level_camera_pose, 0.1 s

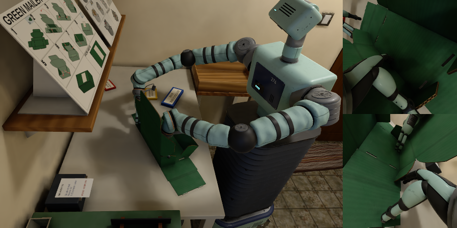R -105 799 931, 0 100 -4, -1 -4 -100, 81, tips 13 -11 103, 18 90 104, 4 90 105. L 17 791 674, -1 86 -52, 45 -45 -77, 81, tips 12 31 89, 17 -110 89, 3 -116 89. Base. Camera 824, 5 64 77, 100 -8 0
R474700483500600496499496400081t500500500i500500500m500500500 L504698419499586448545455423081t500500500i500500500m500500500 B500500500

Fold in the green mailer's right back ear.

R480700483499600491501491400081i501499500m500500501 L504701417501584446544451425081t499499501i503509507m501497498
